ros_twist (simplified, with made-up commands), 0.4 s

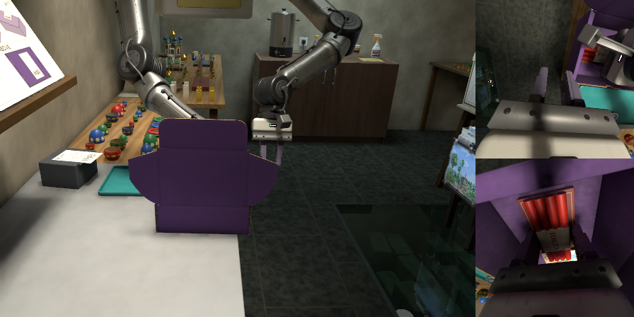R 568 -116 847, 0 0 -100, 95 -32 0, 57. L 561 32 959, 33 -11 -94, -32 -95 0, 26. Base. Camera 1389 -351 1340, -87 31 -38, 32 95 4

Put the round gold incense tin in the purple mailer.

right_twist: {linear: {x: -0.001, y: 0.001, z: 0.074}, angular: {x: 0.00, y: 0.00, z: 0.00}}
right_gripper: {position: 0.057}
left_twist: {linear: {x: 0.000, y: 0.000, z: 0.000}, angular: {x: 0.00, y: 0.00, z: 0.00}}
left_gripper: {position: 0.026}
cmd_vel: {linear: {x: 0.000, y: 0.000}, angular: {z: 0.000}}
